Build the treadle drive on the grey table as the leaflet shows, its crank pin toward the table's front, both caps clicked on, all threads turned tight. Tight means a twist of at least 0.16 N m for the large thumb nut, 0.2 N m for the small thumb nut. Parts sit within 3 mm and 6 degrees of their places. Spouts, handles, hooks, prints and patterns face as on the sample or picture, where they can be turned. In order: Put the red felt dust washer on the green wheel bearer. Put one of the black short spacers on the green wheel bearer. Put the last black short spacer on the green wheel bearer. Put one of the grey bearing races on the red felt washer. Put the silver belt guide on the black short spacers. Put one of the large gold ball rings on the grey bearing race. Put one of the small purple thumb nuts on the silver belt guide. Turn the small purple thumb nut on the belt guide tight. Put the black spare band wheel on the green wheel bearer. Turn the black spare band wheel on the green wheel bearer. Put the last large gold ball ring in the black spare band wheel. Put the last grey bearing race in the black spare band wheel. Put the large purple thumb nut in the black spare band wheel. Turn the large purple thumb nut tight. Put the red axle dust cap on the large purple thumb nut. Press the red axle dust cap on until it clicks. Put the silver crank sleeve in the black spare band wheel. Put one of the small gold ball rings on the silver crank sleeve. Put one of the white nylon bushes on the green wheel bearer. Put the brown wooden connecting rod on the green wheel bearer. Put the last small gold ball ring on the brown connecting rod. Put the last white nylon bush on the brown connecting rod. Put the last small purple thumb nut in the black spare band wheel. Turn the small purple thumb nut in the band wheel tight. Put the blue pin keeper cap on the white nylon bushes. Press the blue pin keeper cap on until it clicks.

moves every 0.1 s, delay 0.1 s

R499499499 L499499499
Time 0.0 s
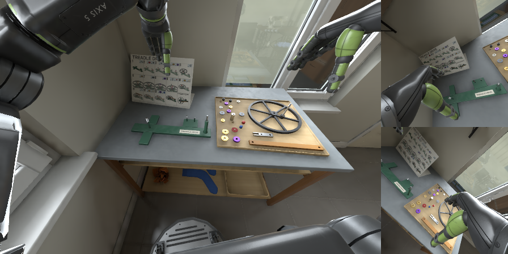C546 R571533325500600500485500599096t515488623i521606624m504606625r487607622l472604602e625531268 L481539359501600500515500401096t515512623i521394624m504394625r487393622l472396602e424520296 E491546

R499496499 L499496499
R499489499e500491500 L499490498e501491500
R499481498e500483500 L499482498e500483500
R499476498e500478500 L499475499e501478500
R499475498e500477500 L498474499e502477500
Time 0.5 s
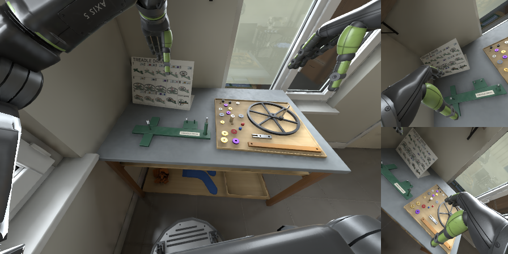C546 R571532325500600500485500599096t515488623i521606624m504606625r487607622l472604602e625532268 L481538359500600500515500401096t515512623i521394624m504394625r487393622l472396602e424521296 E491546

R499475499e500478500 L499475498e502477500
R499477499e500479500 L499478498e501478500
R499479499e500480500 L499480499e501480500
R499483498e501483499 L499483499e500483501
R499490498e502490499 L499490498e499488501
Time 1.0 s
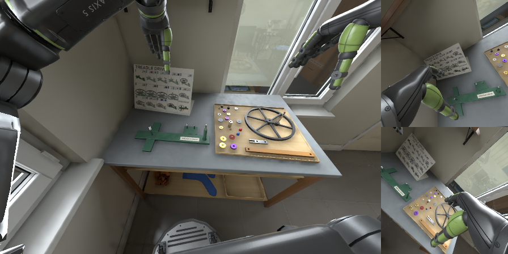C546 R571531325500600500485500599096t515488623i521606624m504606625r487607622l472604602e625531268 L481537360500600500515500401096t515512623i521394624m504394625r487393622l472396602e424520295 E491546

hold
hold
hold
hold
hold
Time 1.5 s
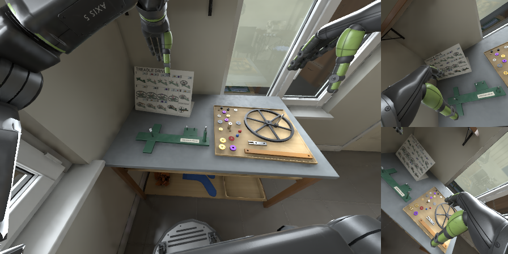C546 R571533325500600500485500599096t515488623i521606624m504606625r487607622l472604602e625531268 L481539359500600500515500401096t515512623i521394624m504394625r487393622l472396602e424520295 E491546

B500499504
B500498512
B500496523
B501495533
B501493543
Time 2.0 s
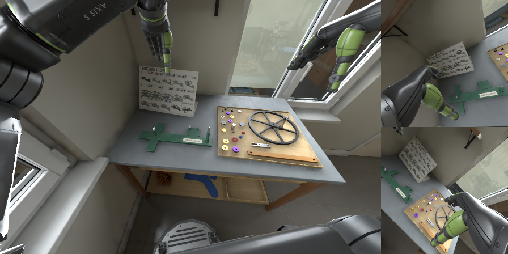C546 R571533325500600500485500599096t515488623i521606624m504606625r487607622l472604602e625531266 L481539359500600500515500401096t515512623i521394624m504394625r487393622l472396602e425520297 E491546

B501492552
L499499499 B501490561
B502489566
B502488571
B502488574
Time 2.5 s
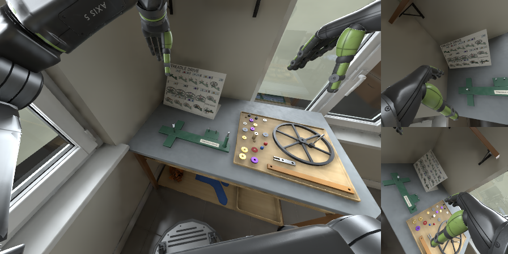C546 R571533325500600500485500599096t515488623i521606624m504606625r487607622l472604602e625531264 L481539359500600500515500401096t515512623i521394624m504394625r487393622l472396602e425520298 E491546

B501488577
B502488577
B502487577
B502488574
B501489569
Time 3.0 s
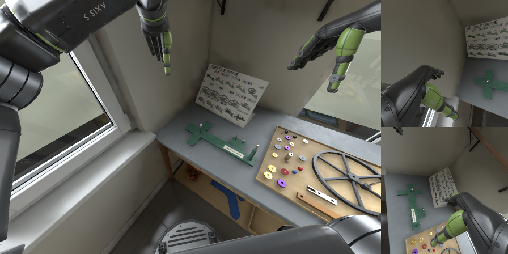C546 R571533325500600500485500599096t515488623i521606624m504606625r487607622l472604602e626531264 L481539359501600500515500401096t515512623i521394624m504394625r487393622l472396602e425520298 E491546

B501490563
B501490557
B501492549
B501494540
B501495530
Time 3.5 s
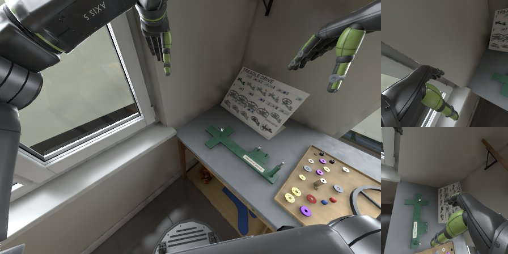C546 R571533325500600500485500599096t515488623i521606624m504606625r487607622l472604602e625531268 L481539359500600500515500401096t515512623i521394624m504394625r487393622l472396602e424520295 E491546

B500497519
B500499508
hold
hold
hold
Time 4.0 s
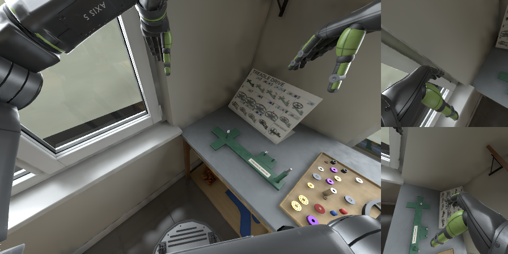C546 R571533324500600500485500599096t515488623i521606624m504606625r487607622l472604602e625531268 L481539359501600500515500401096t515512623i521394624m504394625r487393622l472396602e424520295 E491546

hold
L495498491501501500500
L489497482501502500500
L483495472502504500500
L479494465503505500500
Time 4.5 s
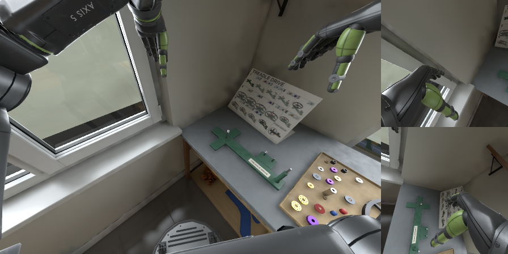C546 R571533325500600500485500599096t515488623i521606624m504606625r487607622l472604602e625531267 L477538352500600502512502401096t515512623i521394624m504394625r487393622l472396602e416520293 E491546

L475494458503505499500
L473494454503506499500
L472493452503507500500
L472493452503507500500
L472493452503507500500
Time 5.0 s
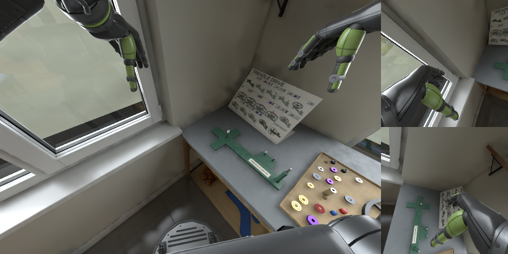C546 R571533325500600500485500599096t515488623i521606624m504606625r487607622l472604602e625531268 L463535329502600509500509400096t515512623i521394624m504394625r487393622l472396602e395522280 E491546

L472493452503506500500
L472493453503506500500
L472493453503507500500
L472493452503507500500
L472493452503507500500
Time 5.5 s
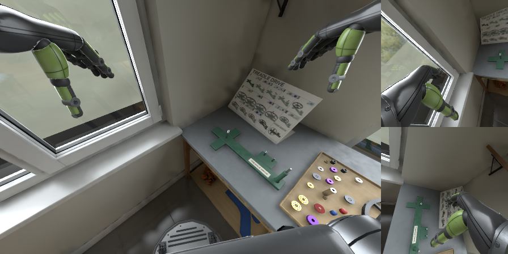C546 R571533325500600500485500599096t515488623i521606624m504606625r487607622l472604602e625531268 L449532306503599516489516402096t515512623i521394624m504394625r487393622l472396602e381526266 E491546

L472492453503507500500
L473492453503507499500
L473493453503507499500
L473493454502507500500
L476493458502506500500
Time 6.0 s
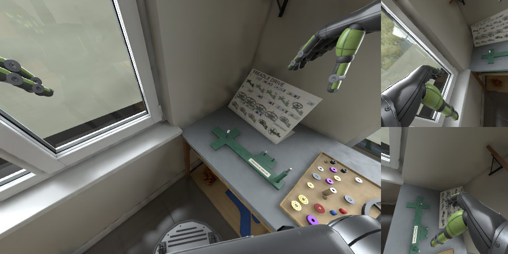C546 R571533325500600500485500599096t515488623i521606624m504606625r487607622l472604602e625531268 L435529281506597523478524405096t515512623i521394624m504394625r487393622l472396602e368535241 E491546

L480494464502505500500
L485495474501504500500
L490496484501503500500
L495498493
hold
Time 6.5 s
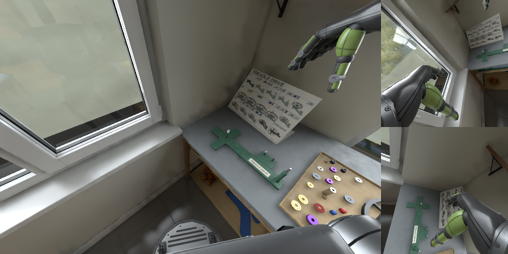C546 R571533325500600500485500599096t515488623i521606624m504606625r487607622l472604602e626531268 L426526266508596526471527408096t515512623i521394624m504394625r487393622l472396602e366544223 E491546

L500499500
hold
E498500
E482498
E453495
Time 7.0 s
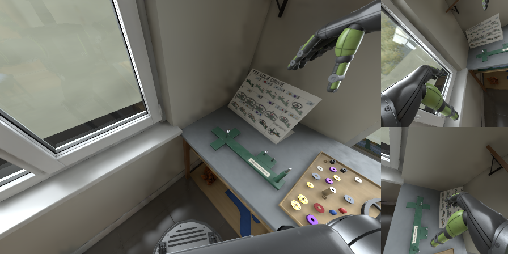C546 R569533326500600500483500599096t515488623i521606624m504606625r487607622l472604602e625531271 L425526264507596526472527408096t515512623i521394624m504394625r487393622l472396602e366544219 E490546

E420491
E395489
E386488
E396489
E424492
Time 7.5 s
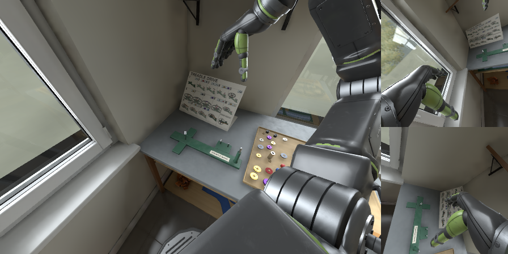C543 R519534347500600500441500581096t515488623i521606624m504606625r487607622l472604602e594532321 L418527227495596526516527405096t515512623i521394624m504394625r487393622l472396602e385545160 E464543

hold
hold
hold
hold
hold
hold
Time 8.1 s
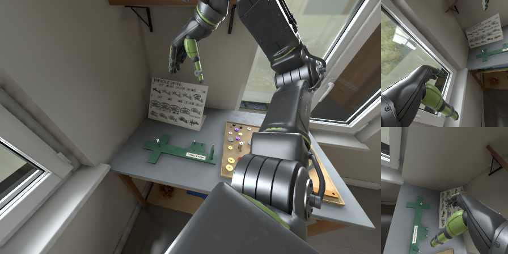C542 R495534348500600500426500567096t515488623i521606624m504606625r487607622l472604602e573533338 L420528210490596525535527410096t515512623i521394624m504394625r487393622l472396602e401545138 E452542

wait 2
Re497503503
hold
Re495505504
Re494506505
hold
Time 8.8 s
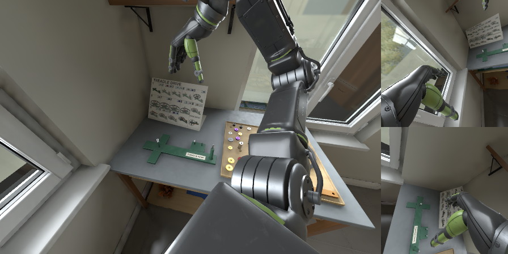C542 R495534348500600500426500567096t515488623i521606624m504606625r487607622l472604602e572534340 L420528210490596525535527410096t515512623i521394624m504394625r487393622l472396602e401545138 E452542

hold
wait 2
Ri501500500r500494501l500499500
Ri502500500m501500500r500467498l502482507
Rm502500500r502438474l505451500
Ri502500500m502500500r502444453l507437475
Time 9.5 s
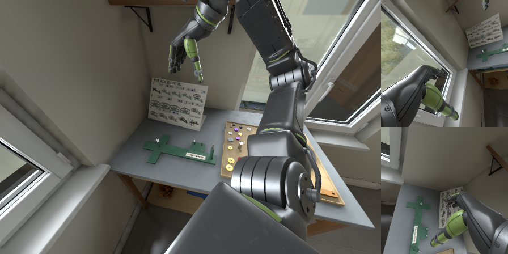C542 R495534348500600500426500567096t515488623i522605624m504606625r487586622l473595607e571535340 L420528210490596525535527410096t515512623i521394624m504394625r487393622l472396602e401545138 E452542

Rr503467451l505454453
Rr502492471l503482460
Rl500499479
Rl501500496
Rr500501496l501501496 B498500500
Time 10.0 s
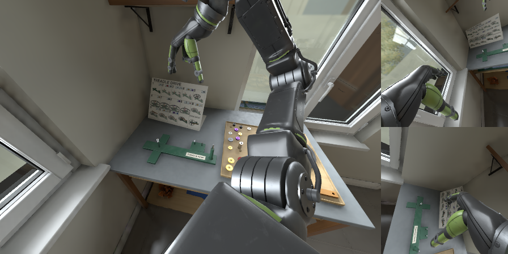C542 R495534348500600500426500567096t515488623i524605624m506606625r490539570l478538562e571535340 L420528210490596525535527410096t515512623i521394624m504394625r487393622l472396602e401545138 E452542

B491498500
Rr500500498l500500499 B480496500
Rr500500499l500500499 B469495500
B460494500
Rl500501500 B453492500
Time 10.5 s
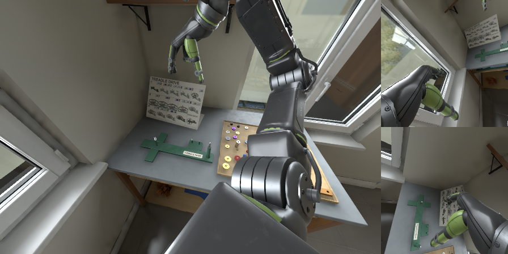C542 R496534347500600499426501567096t515488623i524605624m506606625r490540567l479539560e575535338 L421528210490596525535526410096t515512623i521394624m504394625r487393622l472396602e405545136 E452542

B447491500
B444490500
B442490500
B443490500
B445491500
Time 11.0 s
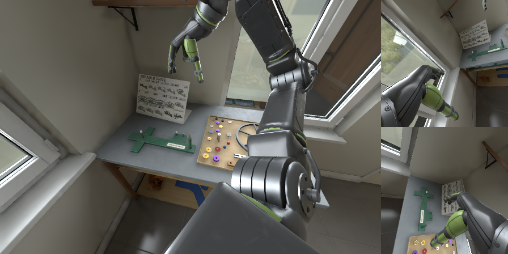C542 R495534348500600500426500567096t515488623i524605624m506606625r490540566l479539560e574535338 L420528210490596525535527410096t515512623i521394624m504394625r487393622l472396602e404545137 E452542

B450492500
B458493500
B466494500
B476496500
B486498500
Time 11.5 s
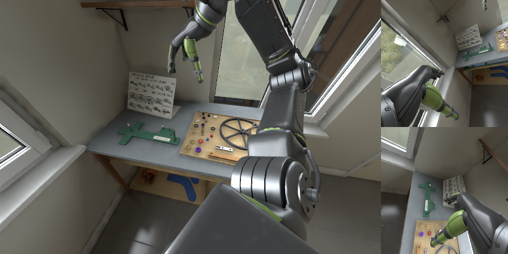C542 R495534348499600500426500567096t515488623i524605624m506606625r490540566l479539560e569535341 L420528210489596525535527410096t515512623i521394624m504394625r487393622l472396602e400545139 E452542

hold
hold
hold
hold
hold
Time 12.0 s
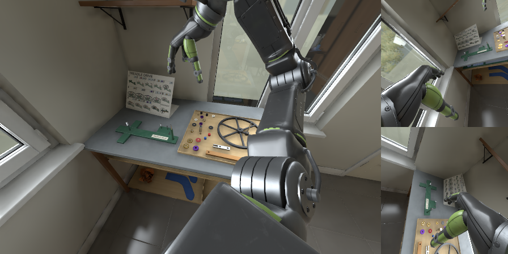C542 R495534348500600500426500567096t515488623i524605624m506606625r490540566l479539560e571535340 L420528210490596525535527410096t515512623i521394624m504394625r487393622l472396602e401545138 E452542

hold
hold
hold
hold
R503500508500502500500t500509501i500488501m500491500
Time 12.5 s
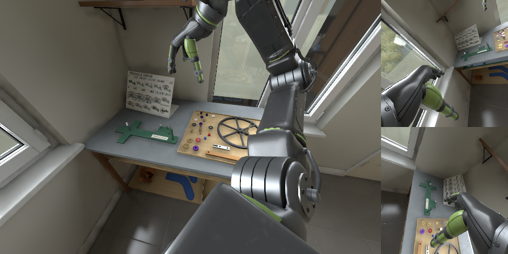C542 R495534348500600500426500567096t515488623i524605624m506606625r490540566l479539560e571535340 L420528210490596525535527410096t515512623i521394624m504394625r487393622l472396602e401545138 E452542

R509500518500504500500t500512501i500485501m500488500
R515502528500507500500t500512501i500487500m500488500
R519506536500509500500t500512500i500489500m500488500
R521512542500511500500t500513500i500488500m500488500
R521518543500512499500t500513500i500487500m500488500
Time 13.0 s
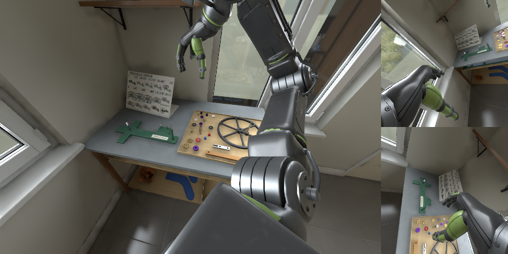C542 R502536362499600499434500575070t515503624i524587625m506590625r490540566l479539560e574540339 L420528210490596525535527410096t515512623i521394624m504394625r487393622l472396602e401545139 E452542

R519526539501513499500t500512500i500490500m500488500
R517533534501513499500t500504500i500495500m500495500
R514540526501511500500t500503500m500495500
R511546519501509500500t500503500i500499500m500497500
R507549512
